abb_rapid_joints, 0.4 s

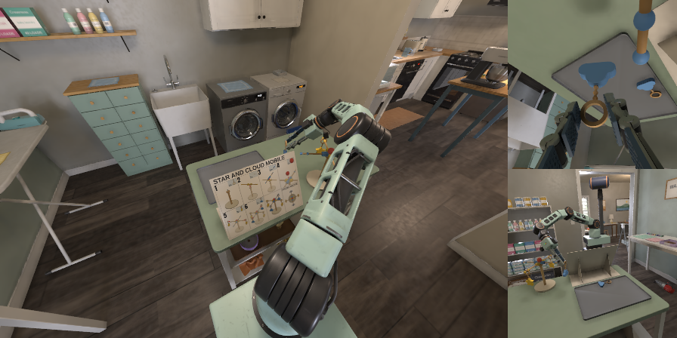R joints 65 64 31 51 12 69 -122, 577 -414 1055, 48 41 -78, -85 45 -29, 35. Torso joints 449. Base. Head -27 44. Camera -7 97 1589, 64 -33 -70, -45 -89 0
MoveAbsJ [64.6,63.9,31.0,50.8,12.3,69.3,-121.9], vmax, fine, tool0;
g_MoveTo 34.8;
Set_torso [449.0];
Set_base [0.0,0.0,0.0];
Set_head [-26.9,44.0];

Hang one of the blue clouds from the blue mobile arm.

MoveAbsJ [72.0,63.4,31.9,57.4,13.7,71.7,-126.3], vmax, fine, tool0;
g_MoveTo 20.5;
Set_base [0.0,-0.1,0.0];
